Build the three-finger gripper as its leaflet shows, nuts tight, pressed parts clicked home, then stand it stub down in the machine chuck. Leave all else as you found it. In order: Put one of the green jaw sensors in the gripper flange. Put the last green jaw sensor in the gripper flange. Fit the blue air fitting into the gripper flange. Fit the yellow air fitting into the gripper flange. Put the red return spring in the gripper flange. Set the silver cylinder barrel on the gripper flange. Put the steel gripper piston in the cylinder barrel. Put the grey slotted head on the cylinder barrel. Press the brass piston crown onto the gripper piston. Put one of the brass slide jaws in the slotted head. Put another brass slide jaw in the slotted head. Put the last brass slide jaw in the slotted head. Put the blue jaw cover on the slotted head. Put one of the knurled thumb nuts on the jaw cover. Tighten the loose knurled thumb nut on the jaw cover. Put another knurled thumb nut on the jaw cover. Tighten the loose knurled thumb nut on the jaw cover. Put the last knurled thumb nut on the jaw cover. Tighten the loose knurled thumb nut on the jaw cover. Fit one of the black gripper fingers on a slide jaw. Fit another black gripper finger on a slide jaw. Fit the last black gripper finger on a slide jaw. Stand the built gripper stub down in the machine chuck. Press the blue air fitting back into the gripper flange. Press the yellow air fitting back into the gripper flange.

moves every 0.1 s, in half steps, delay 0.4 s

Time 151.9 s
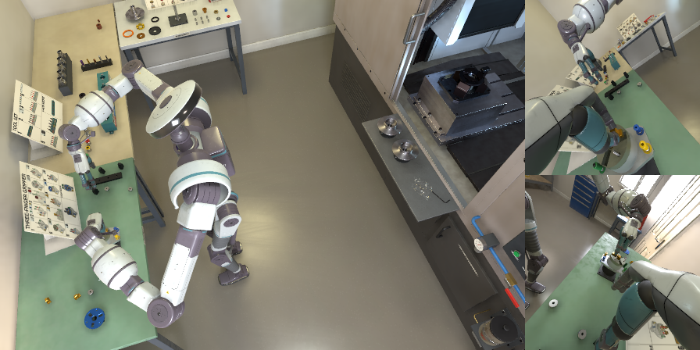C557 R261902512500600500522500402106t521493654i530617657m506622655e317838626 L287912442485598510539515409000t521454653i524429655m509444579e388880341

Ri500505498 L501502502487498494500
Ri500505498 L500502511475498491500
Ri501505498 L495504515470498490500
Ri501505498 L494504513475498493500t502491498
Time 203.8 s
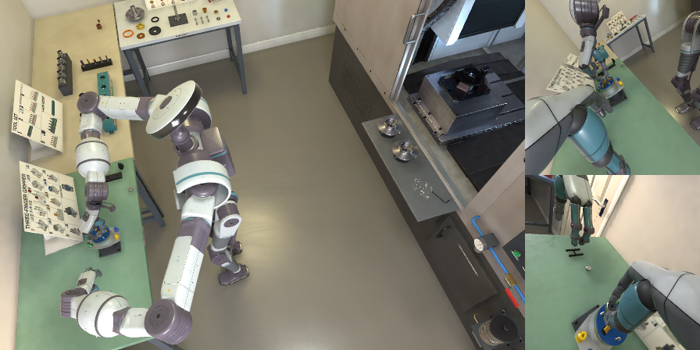C557 R286905435500600500433500426008t521538653i524578655m509555579e279832566 L303902368500600500535500406108t522506653i530378655m506378655e410809316

R500502500
R500504500499500498500
R500504500
R500506500
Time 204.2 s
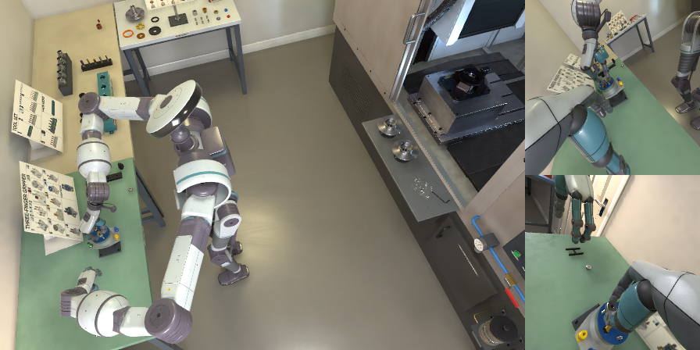C557 R286906435500600500433500426008t521538653i524578655m509555579e279833567 L303902369500600500535500406108t522506653i530378655m506378655e410809317

R500506500
R500508500
R500506500
R500508500
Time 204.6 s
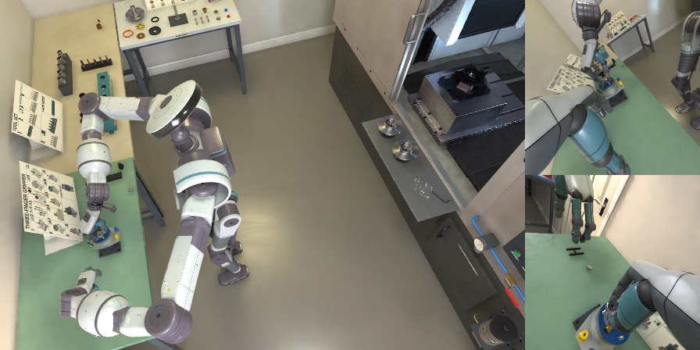C557 R286907435500600500433500426008t521538653i524578655m509555579e279834567 L303902369500600500535500406108t522506653i530378655m506378655e410809317

R500506500
R500508500
R499498498
hold
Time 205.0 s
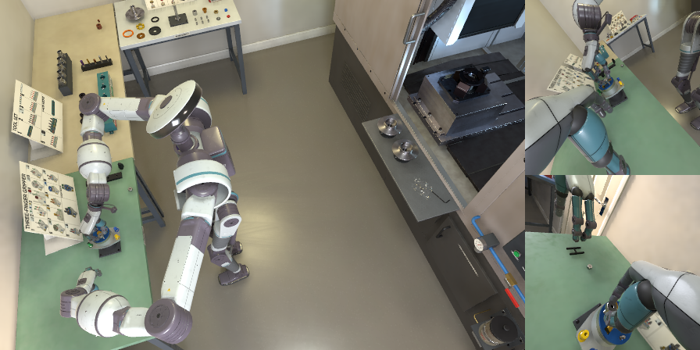C557 R286908435501600500433500426008t521538653i524578655m509555579e279835567 L303902369500600500535500406108t522506653i530378655m506378655e410809317

hold
hold
hold
R498498501
